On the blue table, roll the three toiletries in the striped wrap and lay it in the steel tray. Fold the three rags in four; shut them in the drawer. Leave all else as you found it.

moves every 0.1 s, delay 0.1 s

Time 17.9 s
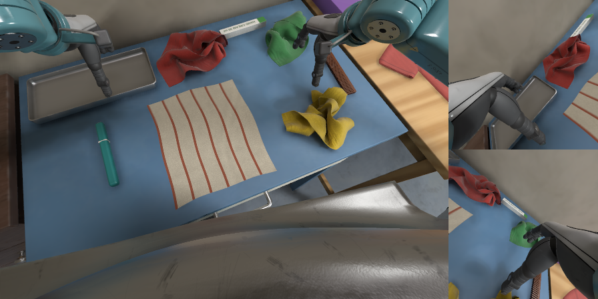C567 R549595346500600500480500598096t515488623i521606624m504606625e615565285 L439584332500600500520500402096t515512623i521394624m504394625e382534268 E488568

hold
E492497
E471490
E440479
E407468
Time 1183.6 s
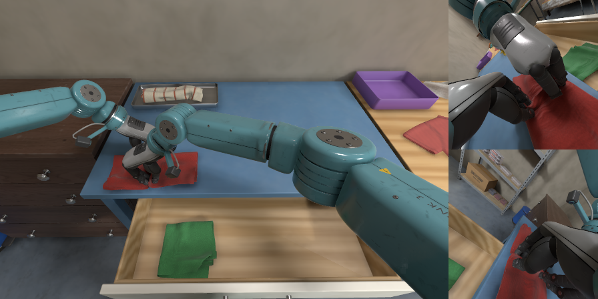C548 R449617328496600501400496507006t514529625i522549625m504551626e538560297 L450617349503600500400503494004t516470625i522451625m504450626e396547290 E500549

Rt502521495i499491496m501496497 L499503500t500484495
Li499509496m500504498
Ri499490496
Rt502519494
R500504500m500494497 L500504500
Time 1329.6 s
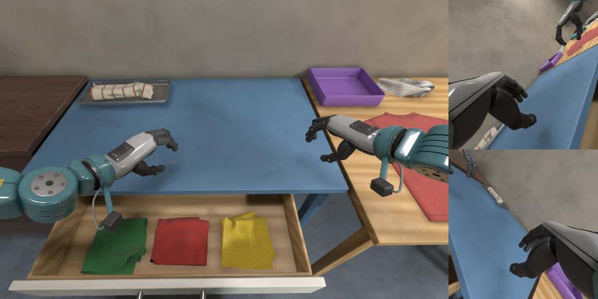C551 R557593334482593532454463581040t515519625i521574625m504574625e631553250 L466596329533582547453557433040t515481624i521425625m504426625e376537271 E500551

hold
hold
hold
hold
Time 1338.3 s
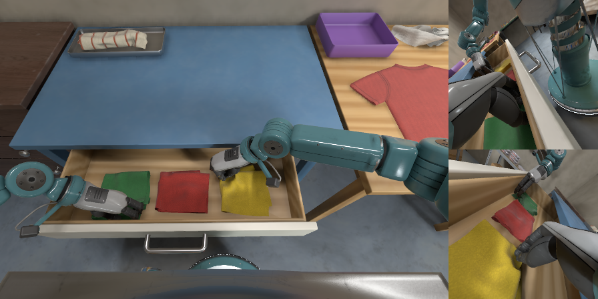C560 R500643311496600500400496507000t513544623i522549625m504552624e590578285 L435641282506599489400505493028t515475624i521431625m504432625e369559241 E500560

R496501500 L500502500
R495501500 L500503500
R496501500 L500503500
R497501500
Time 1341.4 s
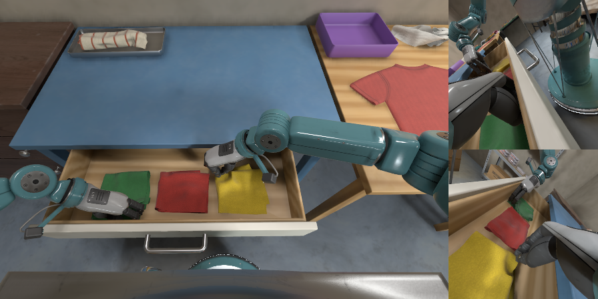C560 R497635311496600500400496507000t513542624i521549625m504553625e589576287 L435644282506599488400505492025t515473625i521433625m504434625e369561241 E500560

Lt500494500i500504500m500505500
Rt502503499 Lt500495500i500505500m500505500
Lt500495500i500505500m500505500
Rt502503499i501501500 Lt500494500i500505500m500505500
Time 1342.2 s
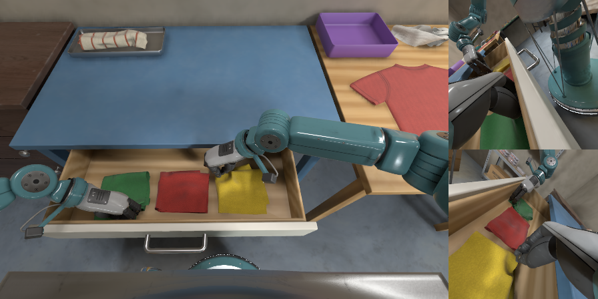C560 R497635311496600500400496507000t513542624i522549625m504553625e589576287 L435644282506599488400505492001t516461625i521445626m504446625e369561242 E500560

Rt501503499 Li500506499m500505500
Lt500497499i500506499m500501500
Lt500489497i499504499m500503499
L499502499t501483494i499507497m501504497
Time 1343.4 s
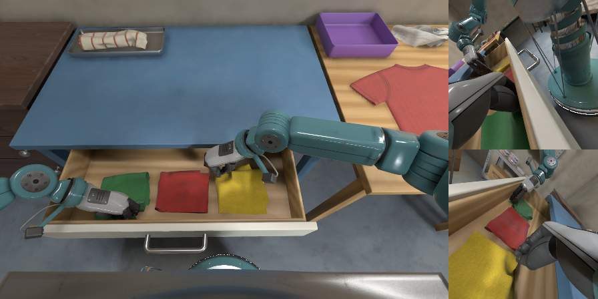C560 R497635311496600500400496507000t513541623i522548625m504553625e589576287 L435644282506599488400505492000t515458626i522450625m504448626e369561242 E500560

hold
L501502499
hold
hold
hold
L501502500
hold
L501502499
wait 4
R500497500 L501500500
R500493500500501500500 L501497500
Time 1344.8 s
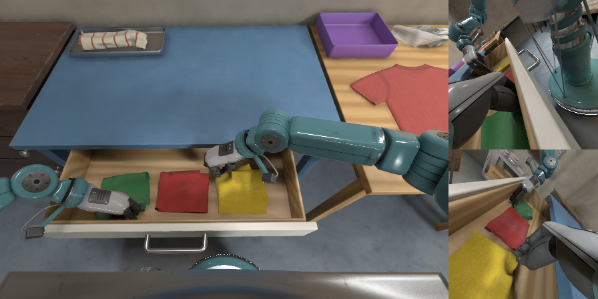C560 R497635311496600500400496507000t512541623i522548625m504553625e589576287 L436644282506599489400505492000t515458626i522450625m504448626e370562242 E500560

R501489500 L500492501
R501486499 L500488502m500508496
R501485499 L500487502
R502485499 L500487502
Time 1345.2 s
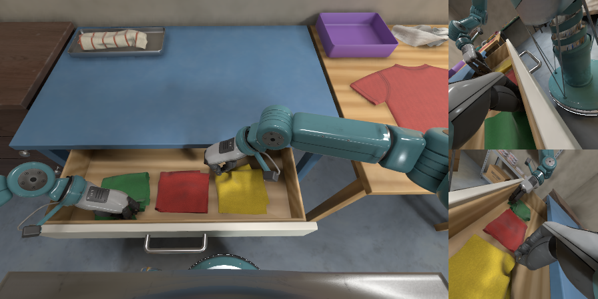C560 R497631310496600500400496508000t512541623i522548625m504553625e590574288 L436641282506599488400505492000t515458626i522450625m504447626e369560242 E500560

R503485499e505490503 L500487503500500499500
R503486500500501501500e506491503 L500487504
R504487500500502501500 L500486505501499499500
R504487500500502501500 L500486506502499499500
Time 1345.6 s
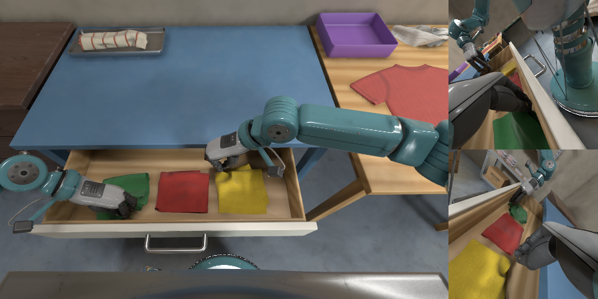C560 R498625310496600500400496508000t512541623i522548625m504553625e592571289 L436635283507599488400506492000t515457626i522450625m503447626e368557242 E500560

R504486500 L500485506502499499500
R505487499500502501500 L500486506502499499500
R505487499 L500486506502499499500
R505487499500502501500 L499486506502499499500
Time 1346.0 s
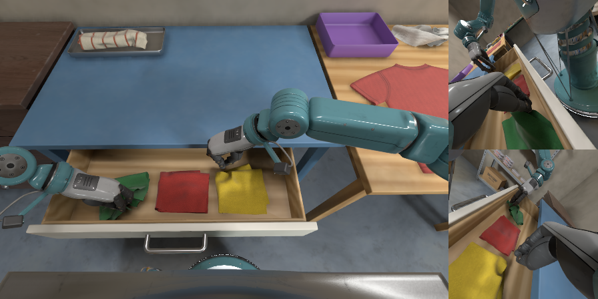C560 R500619310495600501401495511000t512541623i522548625m504553625e595568289 L436629286508599491401508491000t515457626i522450625m503447626e367553241 E500560

R504487500 L499486506502499499500
R504488500500501501500 L500487505502499499500
R504490500500501500500 L500489504501499499500
R503493499500501500500 L500491503
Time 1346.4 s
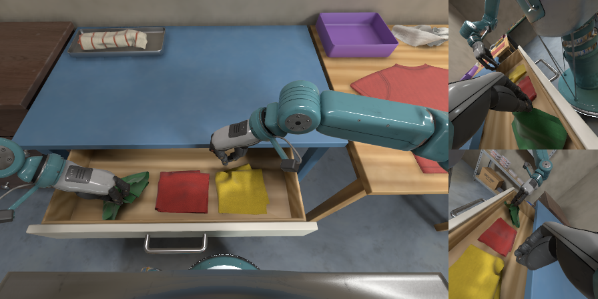C560 R502613310493600501401493513000t512541623i522548625m504553625e598566288 L436623288510599494401509490000t515457626i522450625m503447626e366549241 E500560

R501496500 L500495502501500499500
Ri501502500 L500499501
L500501500500500500500
hold
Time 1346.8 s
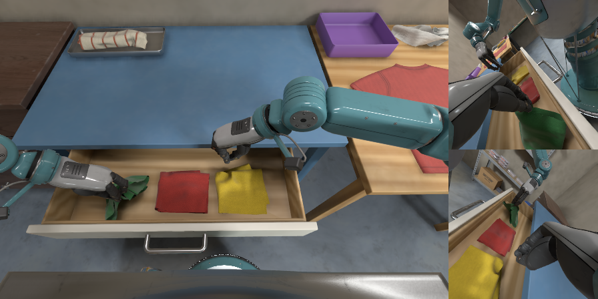C560 R503611310493600501401493514000t512541623i522548625m504553625e599565288 L436620289511599496401511490000t515457626i522450625m503447626e366548241 E500560

L500500500
hold
L500499501
R503497500500502501500 L500494502501499499500
R508493501500503502500 L500488504501498498500
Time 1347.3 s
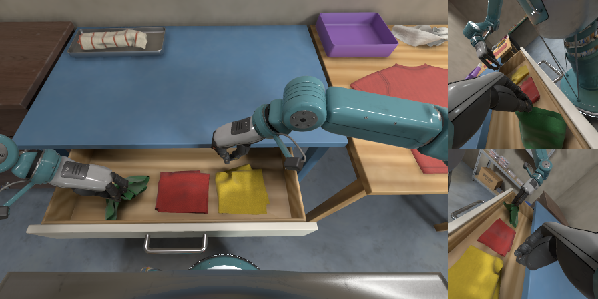C560 R503611310493600501401493515000t512541623i522548625m504553625e599565288 L436620290511599495401510489000t515457626i522450625m503447626e366548241 E500560

R513489501501504504500 L500480507502497497500
R516488502501505504500 L501474509502497496500
R517486502501506505500 L501472510503497496500
R517486502501506505500 L501472510503496495500
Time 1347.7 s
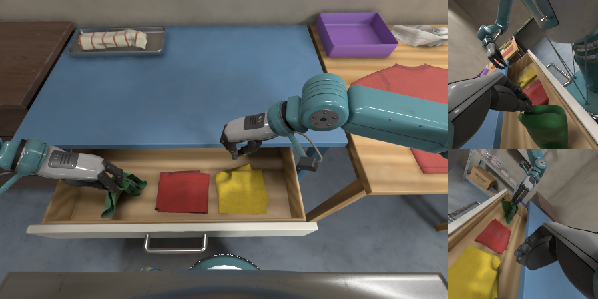C560 R508606310488599503403488521000t512541623i522548625m504553625e605564284 L436611293516599499402515486000t515457626i522450625m503447626e365543240 E500560

R517486502501506504500i500502500 L501472510503496495500
R517486503501506504500 L501472510502497496500
R517487504501506505500 L502473511502496496500
R516488505501505505500 L504473512502496495500
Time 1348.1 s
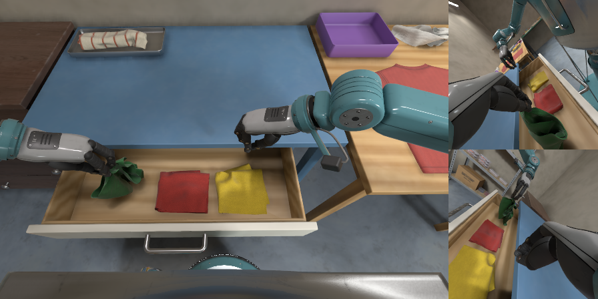C560 R515600312482598506406481529000t512541623i522548625m504553625e613561278 L437599297522598503404522481000t515457626i522450625m503447626e364537239 E500560

R517490506502506505500 L507474512502496494500
R517491507502506505500 L508475513502496494500
R517492508502506505500 L509476514502496494500
R517491509503506505500 L509476514502496494500
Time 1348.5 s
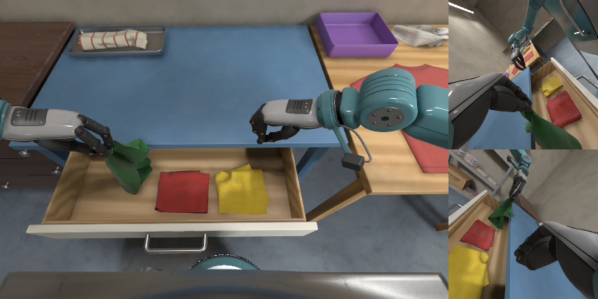C560 R522596314475596511411473536000t512541623i522548625m504553625e620558271 L440588303529595508408531476000t515457626i522450625m503447626e364535238 E500560

R517492508503506505500 L509476514502495495500
R517491508503506505500 L509475514502495495500
R517492508502506506500 L509476514502496494500
R516492508502506506500 L509476514502496494500
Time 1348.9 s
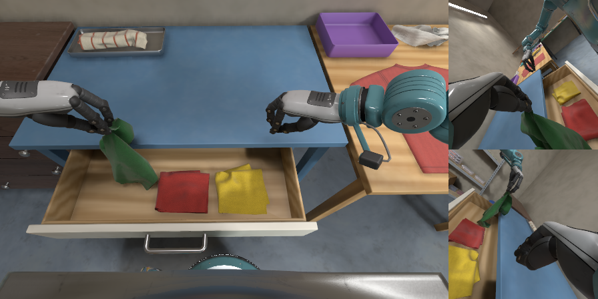C560 R529592318469593517417465543000t512541623i522548625m504553625e625555264 L444577309536592513412538471000t515457626i522450625m503447626e364537240 E500560

R517492509503506505500 L509476514502496494500
R517492508503506505500 L509475514502495495500
R516492508502506505500 L510476514502495495500
R515492508503506505500 L511477514502496494500
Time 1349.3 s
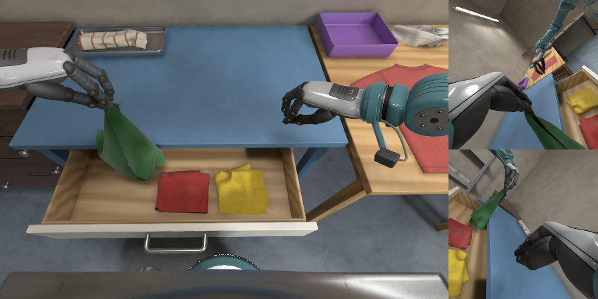C560 R536588322463590523424456549000t512541623i522548625m504553625e629551257 L448567315542589518418546467000t515457626i522450625m503447626e365541243 E500560

R513493507503505505500 L513480516502496494500
R511494506504504505500 L515483518503496495500e506512519
R509495506504504505500 L517485519503496495500e507511520
R508496506504504504500 L517486519503496495500e509512521
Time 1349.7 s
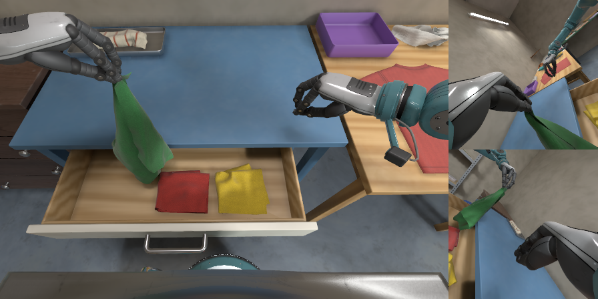C560 R541585325459586531431448551000t512541623i522548625m504553625e631549252 L455558322548585523424553464000t515457626i522450625m503447626e367547250 E500560

R508496505504504504500 L517487519503496495500
R508495505504504505500 L517487519503496495500
R508495505504503505500 L518486519503496495500
R507496506504503505500 L518486519503495495500
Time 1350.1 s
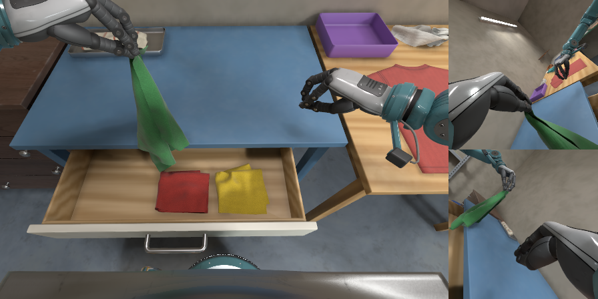C560 R544583328455581538438441552000t512541623i522548625m504553625e632547249 L462553331553580529430560462000t515457626i522450625m503447626e372552260 E500560

R508496506504504505500 L517486519503495495500
R508495505504504505500 L517486519503496495500
R507495505504504505500e502504495 L517486519503496496500
R507496506504503504500e499507494 L517487518503496496500
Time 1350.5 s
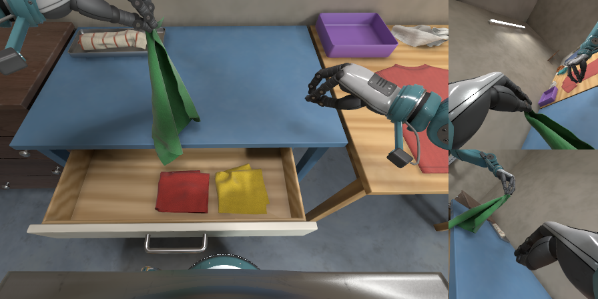C560 R547581330451575545445434551000t512541623i522548625m504553625e633547247 L470546339556575535437566460000t515457626i522450625m503447626e377555269 E500560

R506497505503503503500e500508494 L514489515503497496500
R505497503502502503500e500505494 L510492511502498497500
R503498501e500503496 L505495505501498498500
Re500501499
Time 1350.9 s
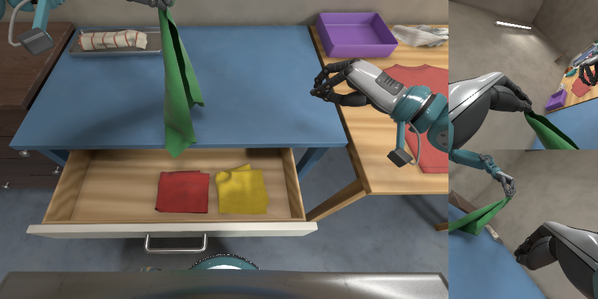C560 R550579332450571550450429550000t512541623i522548625m504553625e633549244 L475542345558571540442570460000t515457626i522450625m503447626e382557276 E500560

hold
Ri501503500
L500501500
hold
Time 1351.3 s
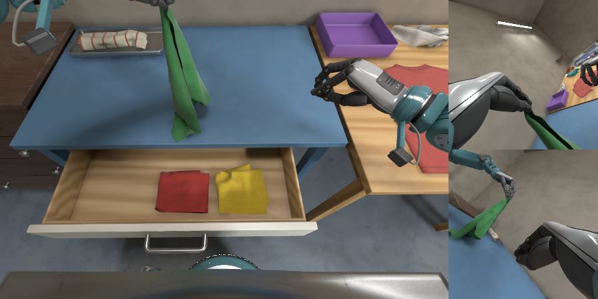C560 R550579332450571550450429550000t512541623i522548625m504553625e633549244 L475542345558571540442571459000t515457626i522450625m503447626e383557276 E500560

hold
hold
R499500500
hold
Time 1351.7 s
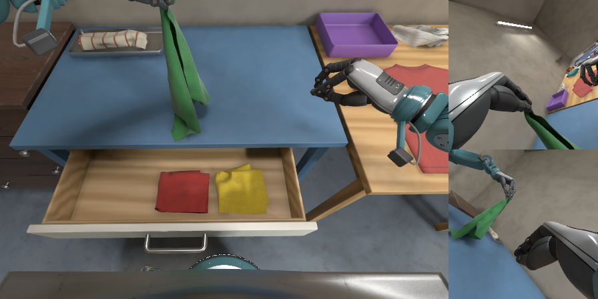C560 R550579332450571550450429550000t512541623i522548625m504553625e633549244 L475542345558571540442571459000t515457626i522450625m503447626e383557276 E500560

R499500500i500502500
hold
hold
hold
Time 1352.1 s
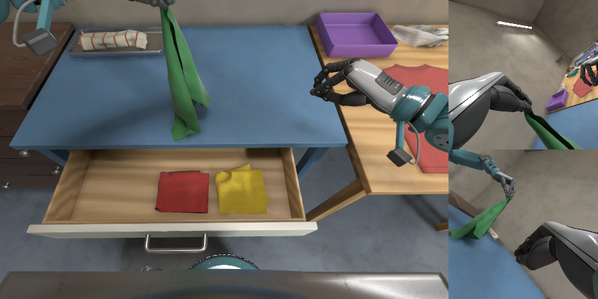C560 R549579332450571550450429550000t512541623i522548625m504553625e633550244 L475542345558571540442571459000t515457626i522450625m503447626e383557276 E500560

hold
hold
hold
hold
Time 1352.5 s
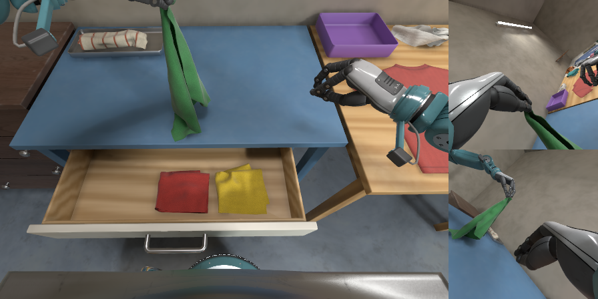C560 R549579332450571550450429550000t512541623i522548625m504553625e633550244 L475542345558571540442571459000t515457626i522450625m503447626e383557276 E500560

hold
hold
hold
hold
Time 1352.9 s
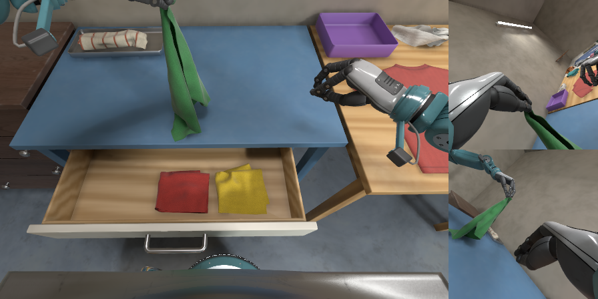C560 R549579332450571550450429550000t512541623i522548625m504553625e633550244 L475542345558571540442571459000t515457626i522450625m503447626e383557276 E500560

hold
hold
hold
R498500501498501501500i501502500 L500498501500503501500
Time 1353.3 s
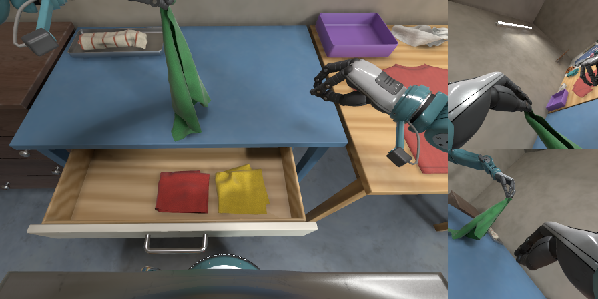C560 R549579332450571550450429550000t512541623i522548625m504553625e633550244 L475542345558571540442571459000t515457626i522450625m503447626e383557276 E500560

R496501503496502503500t501498500i502506501m500503500 L499496501500505501500
R494502504493502505500t501486502i502517503m500513501 L499493501500508501500
R493501506490502507500t501476501i501528502m500521501 L500490501500511501500
R493501507489502507500t501477500i501523500m500516499 L500490502500512501500
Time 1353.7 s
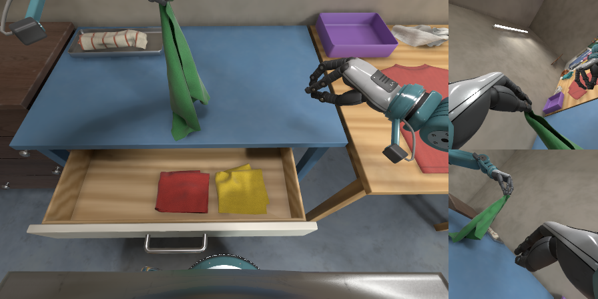C560 R547580333447572545455431557010t513534624i523556627m504561626e632553245 L475540345560572535438570465000t515457626i522450625m503447626e384556278 E500560

R493502506489503507500i499517498m500512500 L500490502500512501500
R493502506489503507500t501494500i498508498m500506500 L499490502500511501500
R492502506489502507500t501499500m500503500 L499490501500511501500
R492501506490502507500 L500490501500512501500
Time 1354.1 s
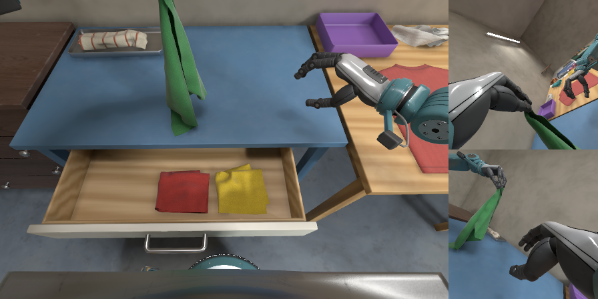C560 R544581336441572536465437569047t514515624i522577626m504577626e630557249 L475536345565572524432569476000t515457626i522450626m503447626e388556283 E500560

R493501506490503507500 L500490502500512501500
R493501506490503507500 L500490502499512501500
R492502506489503507500t501501501i499499500 L500490501499512501500
R492502506489503507500 L500490501500511501500
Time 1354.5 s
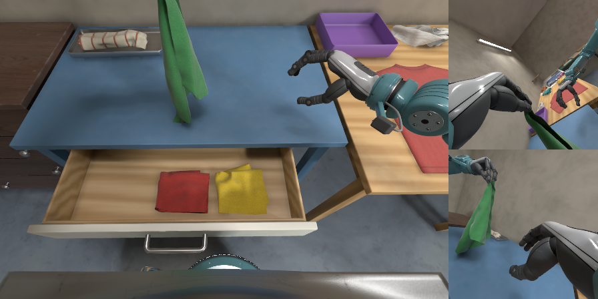C560 R540581338434570527474445579046t515516624i522578626m504577625e627561252 L475531346567573512428568489000t515457626i522450626m503447626e395554289 E500560

R492502506489502507500 L500490502500511501500
R492502506490502507500 L500490502500512501500
R493502506490503507500 L500490502500512501500
R493502506490503507500 L501490502500511501500
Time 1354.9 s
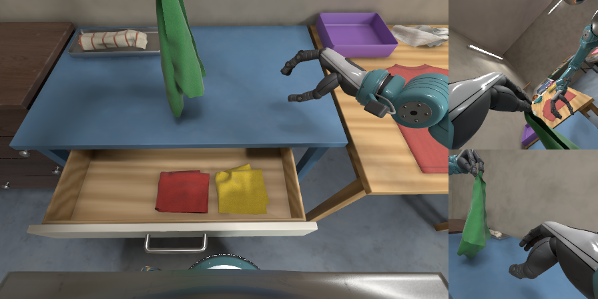C560 R537582340428567518482456588045t515517625i521577626m504577625e624566256 L475527346567574500426567502000t515457626i522450626m503447626e402549295 E500560

R492502506489503507500 L501490501500511501500
R492502506489502507500 L500490502500511502500
R492502506490502507500 L500490502500512502500
R492502506490503507500 L501490502500512501500
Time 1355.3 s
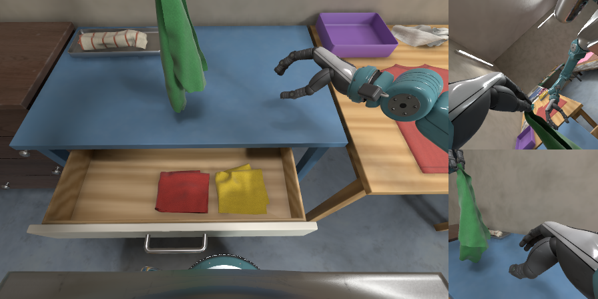C560 R533582342422561511489470595045t515517625i521577626m504577625e621570259 L475523346565575489426566514000t515457626i522450626m503447626e410542301 E500560

R493502506489503507500 L501491501499511501500
R493503505489503507500 L501491501500511501500
R492503505490502507500 L501490502500511502500
R494502504492502506500 L501492502500509502500
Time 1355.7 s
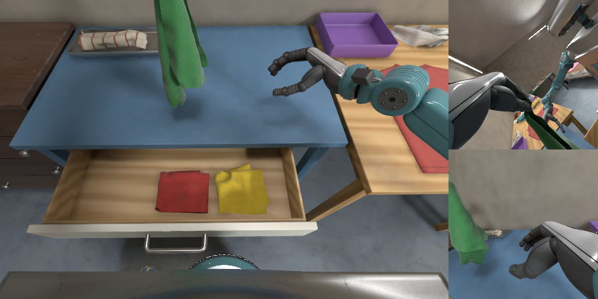C560 R530583344416554505496484599045t515517625i521577626m504577625e617573262 L475519346561576478429565527000t515457626i522449626m503447626e420532305 E500560

R496501503494502504500 L500494500500507501500
R497501502497501502500
hold
R500500500
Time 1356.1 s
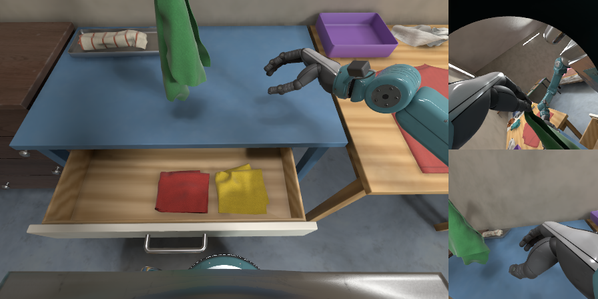C560 R528584346413549503498491600045t515517625i521577626m504577625e615575264 L475517346558577473431564533000t515457626i522449626m503447626e430520306 E500560

hold
hold
hold
hold
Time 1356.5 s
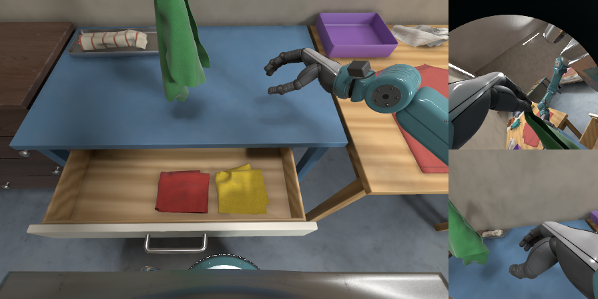C560 R528584346413549503498491600045t515517625i521577626m504577625e615575264 L475517346558577473430564532000t515457626i522449626m503447626e430520305 E500560

E500497
E500480
E500458
E500446
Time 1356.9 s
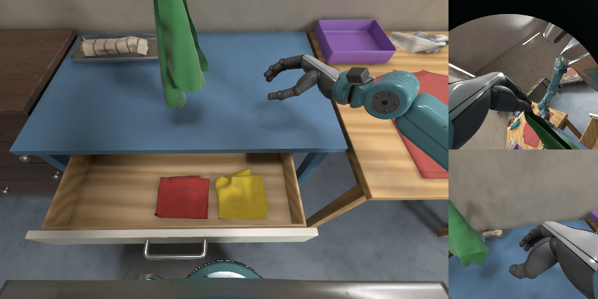C557 R528584345413549503498491600045t515517625i521577626m504577625e615575263 L475518345558577473430564532000t515457626i522449626m503447626e430521305 E500558

E500455
hold
hold
hold
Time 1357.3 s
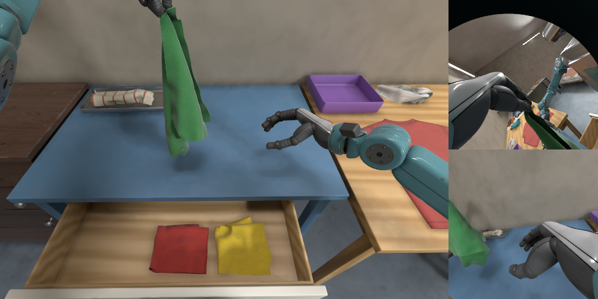C547 R528587342413549503498491600045t515517625i521577626m504577625e615578260 L475521343558577473430564532000t515457626i522449626m503447626e430524302 E500547

hold
hold
hold
hold
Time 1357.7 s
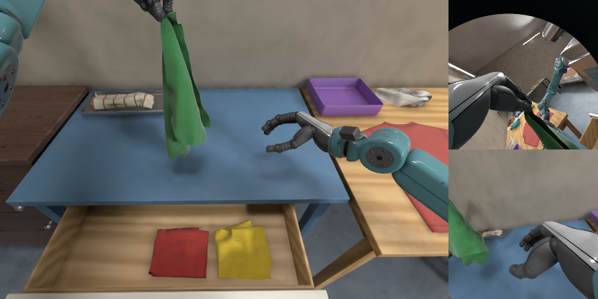C547 R528588342413549503498491600045t515517625i521577626m504577625e615579260 L475521343558577473430564532000t515457626i522449626m503447626e430525302 E500547

hold
hold
R495498500499502501500t500505500i500495500m500496500
R490496501499503502500m500495500
R484494501499505503500t500505500i500494500m500495500
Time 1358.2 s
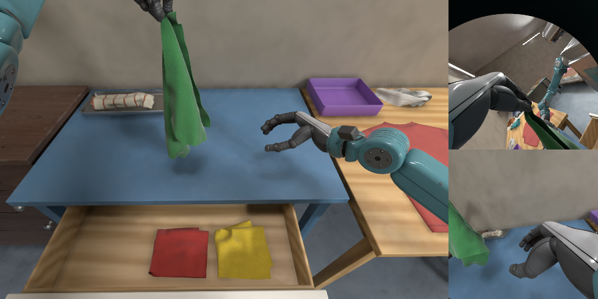C547 R527587342413549504500492600040t515519625i521574626m504575625e614579260 L475521343558577473430564532000t515457626i522449626m503447626e430525302 E500547

R480493502499507504500t500501500i500499500m501500500
R478492502499508505500t500505499i500496499m500499500
R478492502499509505500t500502500i500498500m500498500
R477492502499509505500t500503500i500497500m500499500
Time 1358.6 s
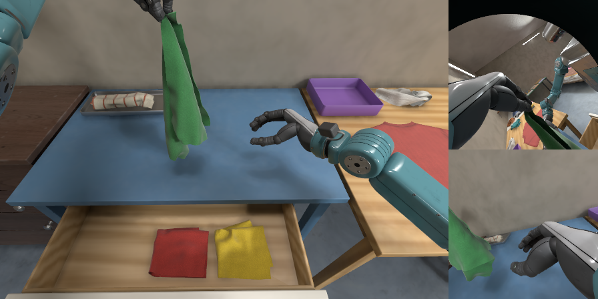C547 R518584343411543512510493599032t516523624i521570625m504572625e607586262 L475521343558577473430564532000t515457626i522449626m503447626e430525302 E500547

R477492502499508505500t500507498i500495499m500497499
R478491502499508505500t499500500i501500500m500499500
R478492501499508505500
R477491501499508505500i500503501e467515503
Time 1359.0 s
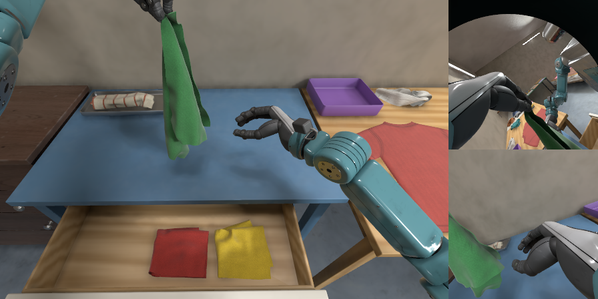C547 R509580345410537523523496597027t515527624i521567625m504570625e594596263 L475521343558577473430564532000t515457626i522449626m503447626e430524302 E500547

R478492502499508505500
R482494502499507504500
R487496501499505503500
R493497500
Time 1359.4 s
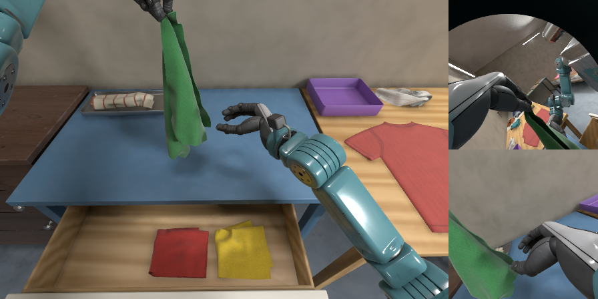C547 R500577346411531532533500594030t515524624i521569626m504570625e580602264 L475521343558577473430564532000t515457626i522449626m503447626e430524302 E500547

hold
hold
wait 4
R498501501
R495502503
